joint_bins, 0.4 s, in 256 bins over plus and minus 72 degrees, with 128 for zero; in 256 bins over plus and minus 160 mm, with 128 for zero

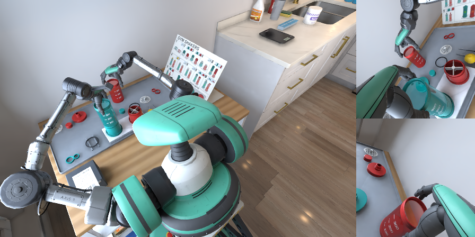R joints 118 3 -68 25 93 -62 -26, 796 -13 130, 13 13 -98, 69 70 19, 90, tips 15 -6 124, 24 100 125, 7 99 125, -10 40 66, -21 39 59. L joints 139 49 -87 102 97 -77 28, 568 115 203, 0 0 -100, -87 48 0, 65, tips 17 -6 125, 23 -85 125, 6 -86 125, -11 -43 56, -22 -42 51. Torso joints 84. Base. Camera -116 193 786, 53 -39 -75, -61 -79 -2

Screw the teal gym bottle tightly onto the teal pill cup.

128 128 128 128 128 128 128 239 128 128 128 128 128 128 128 128 128 128 128 128 128 128 128 109 119 146 100 164 114 38 133 127 128 128 128 128 128 128 128 128 128 128 128 128 128 128 128 128 128 128
